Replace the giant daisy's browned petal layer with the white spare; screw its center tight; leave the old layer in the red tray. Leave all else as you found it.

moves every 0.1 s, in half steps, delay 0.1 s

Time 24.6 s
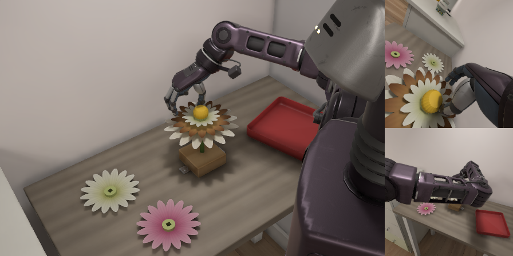C540 R489660463493600499403493479046t505508603i520567605m505567605r492534553l482533547e570617435

R496502472500524500500t508508501l500500501e527476500
R508502471500524500500t511504501r500500501l500500502
R520500474500522500500t511498502
R527500487500522500500t509493502
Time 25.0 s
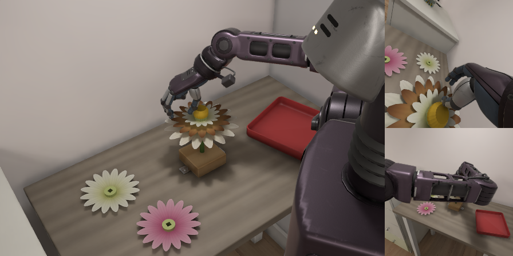C540 R489659458493600500400493495031t513523603i520567605m505567605r492534555l482533549e576611435

R529502500498522499500t505489502
R530502513498522499500t501487501
R525502522500522500500t497486501
R516500530502522501500t494488500
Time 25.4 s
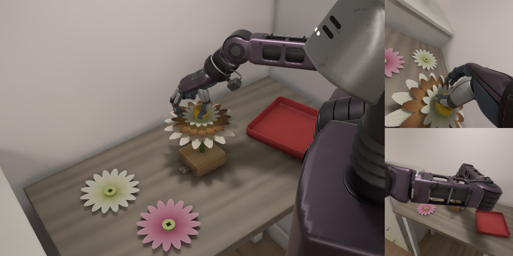C540 R495659460493600500401493510041t523513605i520567605m505567605r492534555l482533550e581614432

R505500533502522501500t493492500
R491500531501522498500t492498500
R482500526501522498500t491502500
R476500518502522501500t491507500e481462515
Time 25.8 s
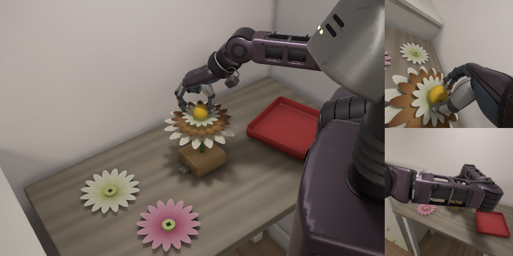C540 R495660467493600502404493526054t514500604i520567605m505567605r492534555l482533550e580611433

R471500506502522501500t494511500e479454517
R471500494500522500500t499512500e477464514
R474500482500522500500t504512500e485478508
R485498473500522500500t509510501
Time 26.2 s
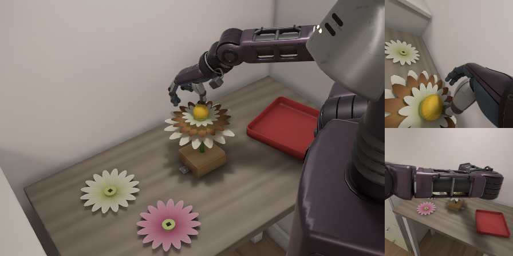C540 R490660468494600503409493541043t501512603i520567605m505567605r492534555l482533550e576604436

R497498466500522500500t513505501
R511500468499524502500t513498502
R523502478500524500500t511493502
R531502488500524500500t507490501
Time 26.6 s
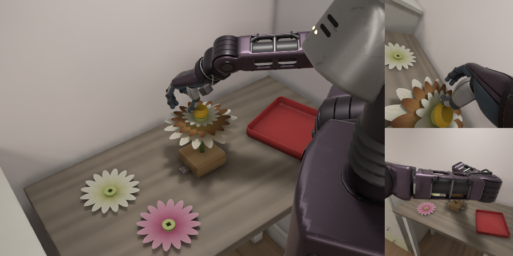C540 R490659462494600504417493555032t516523603i520567605m505567605r492534555l482533550e578610434

R534502499500522500500t502487501
R533502509500522500500t497487501
R528502518501522498500t495488501
R519502526501522498500t493492500
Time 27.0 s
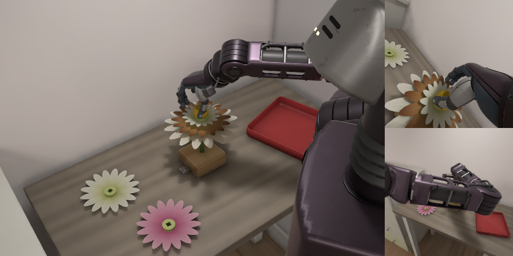C540 R496659464495600505426493567047t523507604i520567605m505567605r492534555l482533550e582616431

R510502532500522500500t492498500
R497502530500522500500t491503500
R486500525500522500500t490508500e476470518
R476502518500522500500t493512500e467464522
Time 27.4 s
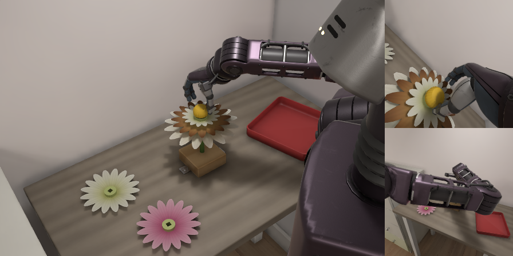C540 R498659470496600505438493578054t509501604i520567605m505567605r492534555l482533550e579613433

R470502510502522501500t499513500
R472500496502522501500t505513501
R476498483500524500500t511511501
R486498471500524500500t513505501
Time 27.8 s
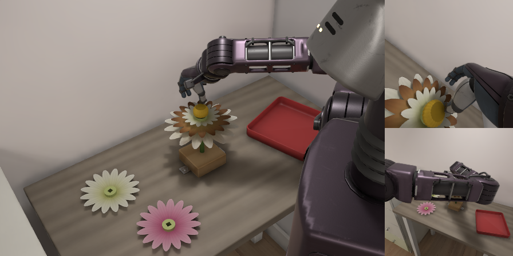C540 R493659471496600506451493587035t503519603i520567605m505567605r492534555l482533550e573613435

R493498465500522500500t513497502e485514500
R493500467500522500500t510491502e483512501
R491500473500522500500t505488502e477516502
R500500473496514499500t500491500e493494504
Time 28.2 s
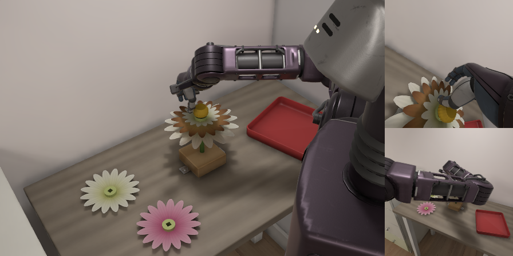C540 R491658465497600506465493593039t517515605i520567605m505567605r492534555l482533550e569617435

R517502471492504498500t496496500e514456508
R537502481493500496500e528420510
R545500494493500496500t497500500
R531498501494500498500
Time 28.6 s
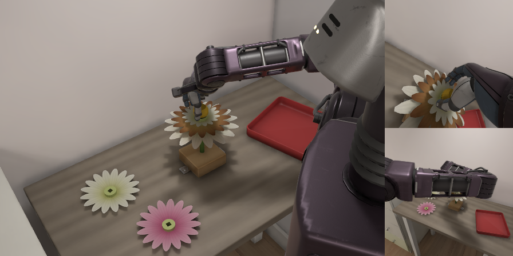C540 R498659462500600502467498594043t513511605i520567605m505567605r492534555l482533550e573603437

hold
hold
hold
Rt500505500i499495500m500496500
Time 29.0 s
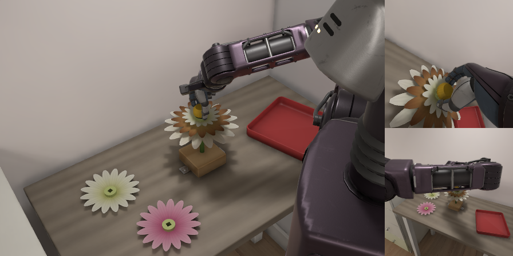C540 R499659462500600500467500594043t513512604i520567605m505567605r492534555l482533550e573599437

R499498498500498500500
Rt500505500i500495500m500496500
R499500498500496500500t500504500i500495500m500496500
R499500498500494500500t500499500i500496500m500496500
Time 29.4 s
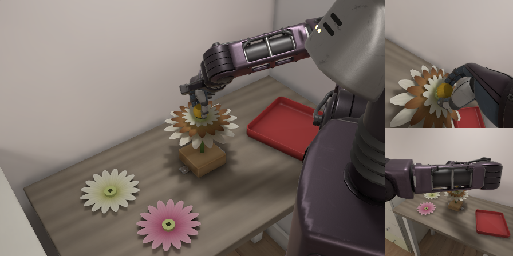C540 R499659462500600500465500594032t513516605i520561605m505562605r492534555l482533550e573598437

R500500500500486500500t500499500i500496500m500496500
R498500499500456500500t500503500i500499500m500499500
R499500498501424498500t500509498i500498499m500498499r500500499l501500499
R501500496501410498500t501515497i499496499m500496499r500500497l501500498
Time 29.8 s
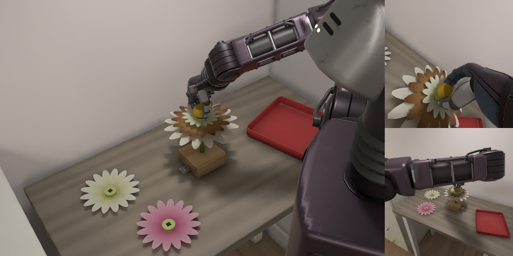C540 R499659462500600500439500579030t513517605i520559605m505560605r492534555l482533549e573585437

R503500497498410499500t500514497i499494498m500495498
R504498501499426502500i499492498m500494498l500500498e420396487
R499496504501444502500t498510498m500492498r500500498l500500498
R496498501502454501500m500493498r500500498
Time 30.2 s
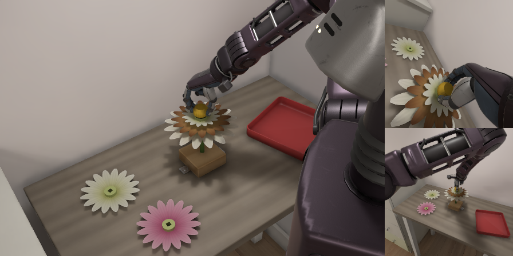C540 R499659462500600500407500536028t516519604i520560605m506560605r492534552l482533547e558564434

R496498499502456501500t495511497r500500498l500500498
R498498499500448500500
R500498500500428500500t496514497i499495499m500496499r500500498l500501498
R500498500500418500500e441530504
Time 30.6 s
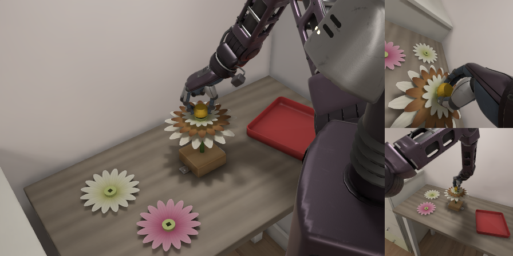C540 R499659461499600500400499497028t515518604i520558605m506558605r492534550l482534545e540561432

R500500500498426499500e462536508
R498498499501448498500t497513497i499494499r499501499l500501499e490530512
R499494502500474500500
R498494501
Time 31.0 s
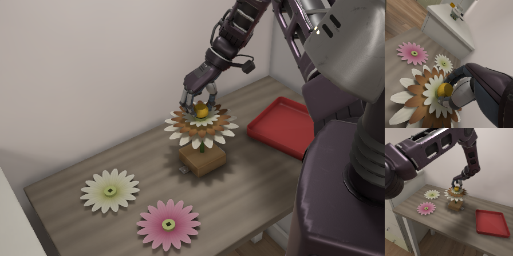C540 R499659461500600499409500459028t514518604i520559605m506559605r492534548l482535543e536566433

R498494501
R498494501502500501500t497512497r500501499
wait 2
R501498498500500500500
hold
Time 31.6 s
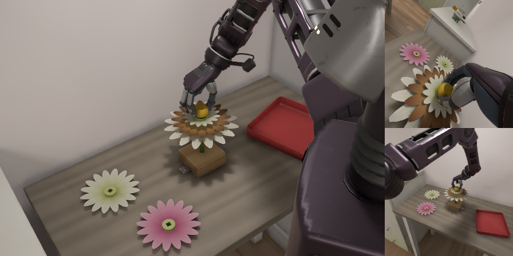C540 R499659461500600499409500458028t514519604i520559605m506559605r491535547l482535543e536566433

hold
hold
R501498498
hold
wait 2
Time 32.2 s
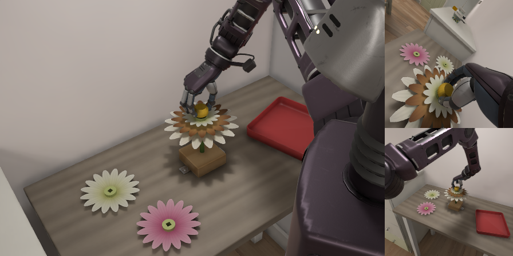C540 R499659461500600499409500458028t513519604i520558605m506560605r491535547l482535543e536566433

R498496499500502500500t498510498i500494499r500501500
R498494501502504501500t499504499i500498499m500498499
R498494501502506501500t500499500i500501500m500501500r500499500
R498494501502514501500t500497500i499503500m500503500r500499500
R498496501502544501500t500496500i499504500m500505500
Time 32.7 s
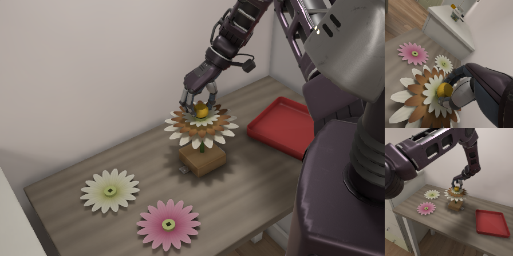C540 R499659462500600500407500464032t513516604i520561605m506561605r492535547l482535543e537565433

R498498499500574500500t500496500i499506500m500505500r500500502l500499502
R501500496500590500500t499496500i500504500r500499503
R502500499502592501500t500498500l500498504
R505502497500580500500t500501500r500499505l500500503
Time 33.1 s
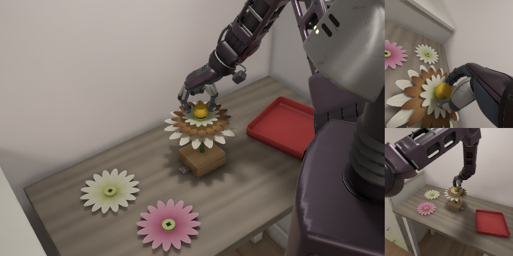C540 R498659462499600501402499522042t513512605i520566605m506566605r492534550l482534545e550561433

R506504495499570498500t500501500l500500503e644588521
R502502494499566498500
R496500499502576499500r500500502
R496500499502582499500l500500501
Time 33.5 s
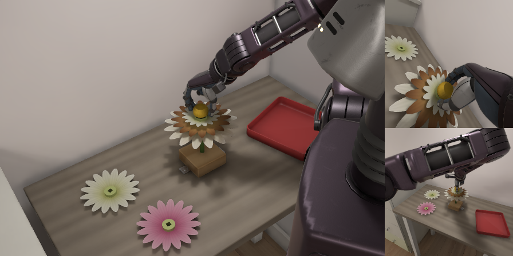C540 R499659461500600499427501568041t513513604i520566605m506566605r492533554l481534548e573580436

R498498501502572501500l501499502
R501498502502552499500
R502500501501528498500
R502500499501510498500
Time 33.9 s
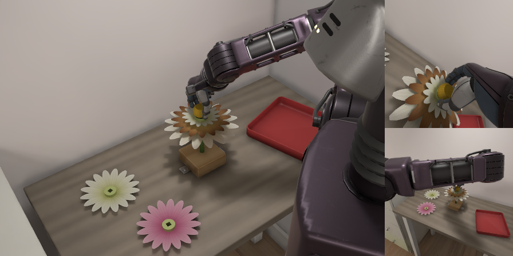C540 R499659462500600499458500591041t513513604i520566605m506566605r492533555l482533550e574594437

hold
hold
R499500498500498500500t500505500i500495500m500495500
R498500499500496500500
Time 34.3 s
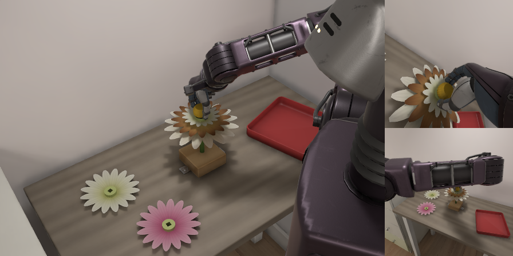C540 R499659462500600500459500591039t513514605i520565605m506565605r492533555l482533550e574594437

R498500499500494500500t500505500i500495500m500495500
R501500498500486500500t500504500i500495500m500495500
R501500498502456501500t500499500i500495500m500495500
R501500498500426500500t500501500i500499500m500499500
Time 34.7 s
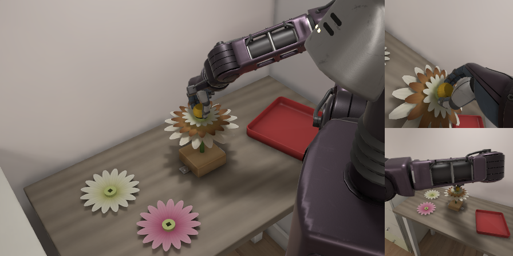C540 R499659462500600500445500584030t514516605i520559606m506559606r492533555l482533550e574587437

R501498498499418498500t499507499i500498499m499498499l500500499e482416491
R503500497498420499500t499513497i499496498m499496498r500500498l500500498
R502498499502430501500t499515497i499493499m500494498
R498496501503442503500t499512497i499492498m500493497r500500497l501500498e354398479
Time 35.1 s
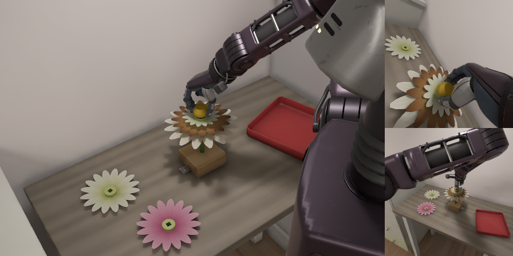C540 R499660462501600499409501542028t514519604i520560605m505560605r492533554l482533549e564568435

R494496500501450502500i499491498l501500498
R494498498500452500500t497512497m500493498r500500498
R498498499500442500500t498514497i499494499m500495499r500500498l500500498
R498496499500424500500
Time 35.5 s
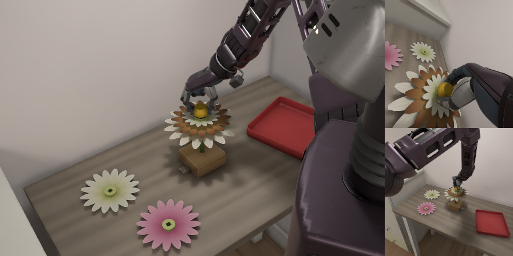C540 R499659462500600500400500505028t514517604i520558605m505558605r492533551l483533546e542561432

R499498498501422498500r500500498l500500498
R499498498501434498500
R498496499500458500500e491524508
R498492499t497514497r500501498l500501499
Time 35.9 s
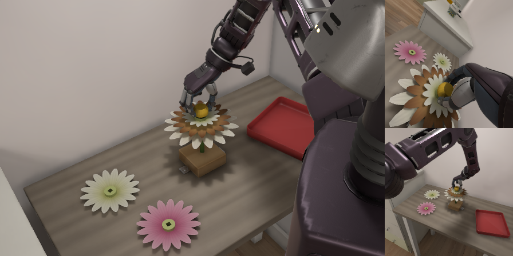C540 R499659462500600500408500460028t514518604i520558605m505558605r492533549l482533545e536566433

Re510504503
R498492499500498500500
hold
Rm500494498r499501499l500501499
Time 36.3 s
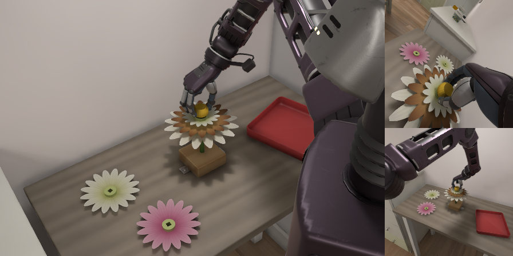C540 R499659462501600500409500458028t513518605i520559606m505559605r492534548l482534544e536566433

hold
R501498498500500500500
hold
Rt498513497r500502500
hold
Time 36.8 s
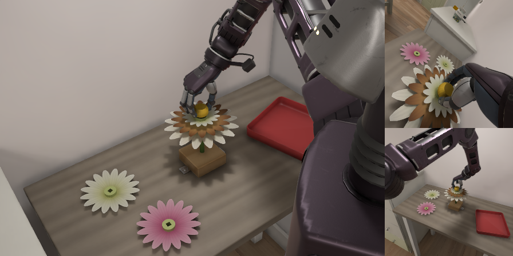C540 R499659462501600500409500458028t512518604i520559605m505559605r491536547l482535543e536567433

R501498498
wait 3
R498496499500502500500t499509498i499495499m500496499
R496492499502504501500t500503500i500499500m500499500
R496492499502508501500t500499500i500501500m500501500
R498494499502516501500t500497500i500503500m500503500
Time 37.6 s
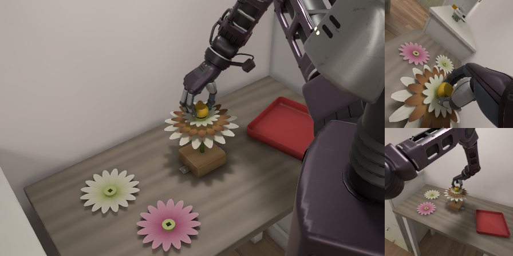C540 R499659462500600500408500461031t513516605i520559606m505560606r491536547l482535543e537566433

R498496499500544500500t499496500i500506500m500506500
R499500498499572502500t500496500i500507500r500500503l501498502
R501500498501590502500i500504500r500498505l500498504
R504500499502592501500t500500499i500501500r500497504l500499503
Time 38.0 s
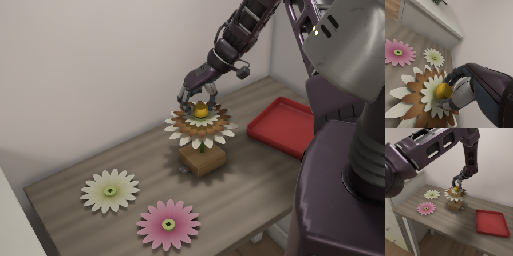C540 R498659462499600500400499506041t513512605i520566606m505565606r492536550l482533545e546561432

R505500497499584498500t500501500r500499504l500500502
R506504495499574498500t500501500r500499504l500500501e640588520
R502504494499574498500r500500502l500500501
R496500499502584501500r500500502l500500501
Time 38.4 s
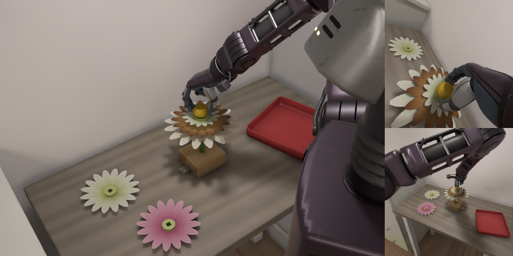C540 R499659461500600499420501559040t513513605i520566606m505566606r492534555l482533547e571576435

R496498501504582499500l501500501
R498498501504568499500l501500501
R501500502502544499500l500500501
R502500501501522498500l500500502
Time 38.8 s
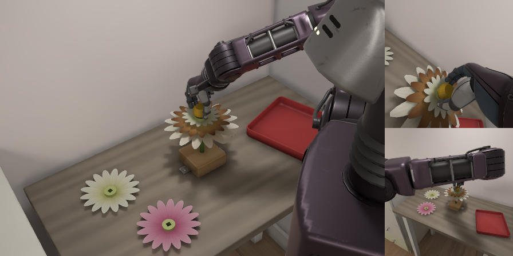C540 R498659462499600500456500590040t513513605i520566606m505566606r492534556l482533548e573592437

hold
hold
hold
R501500498500498500500t500505500i500494500m500494500
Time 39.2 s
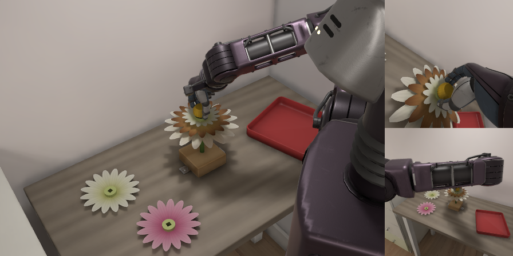C540 R499659462500600500459500591040t513513605i520566606m505566606r492534556l482533550e574595437

R502500499500496500500
R501498498500492500500t500505500i500494500m500494500
R500498500500484500500t500499500i500493500m500494500
R498500499500456500500t500499500i500493500m500499500
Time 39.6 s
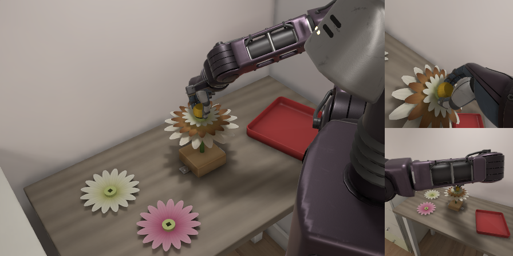C540 R499659462500600500453500588031t513516605i520559606m505559606r492534556l482533550e573590437

R499500498500428500500t499505499i499498499m500498499e490412491
R503500497500414500500t500512498i499498499m500497498r500500498l500500498
R505500497500416500500t500517496i499495498m500494497l501500498
R501496502502424501500t500514497i499493498m500493497r500500497
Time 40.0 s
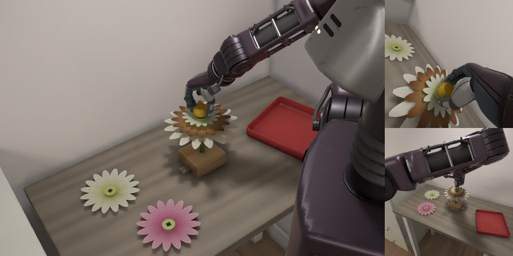C540 R499659462500600499414501550028t514519604i520559606m505560606r492534554l482533549e568572435

R495496503502432501500i499491498m500491498l501500498e352412478
R494498498502436501500t498511498r500500498
R499500498498428499500t498514497i499494498m499494498r500500498l500500498
R500500500498416499500e429520502
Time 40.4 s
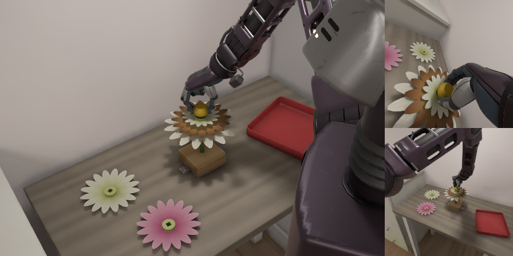C540 R499659462500600500400500503028t513517604i521557605m505558605r492534552l483533546e545562432

R501500498501422498500i499495499r500500498l500500498
R501500498501438498500
R500496500500462500500r500500498l500501498
R500492500
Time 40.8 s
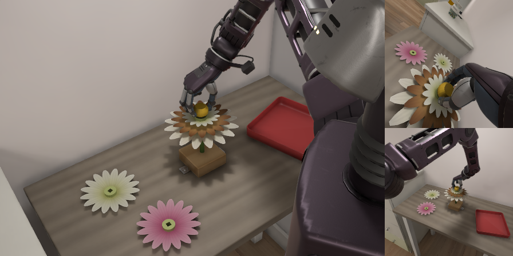C540 R499659462500600500409500460028t513518604i521558605m505558605r492534550l482533544e537566433

hold
Rr500501499l500501499
hold
hold
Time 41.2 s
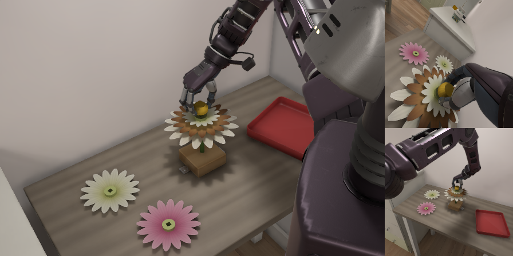C540 R499658462500600500409500458028t512518604i520558605m505559605r492535548l482535543e537566433

R501494498
R501490496i499494498r500501499
R502484494
R503482490500498500500
R508482479
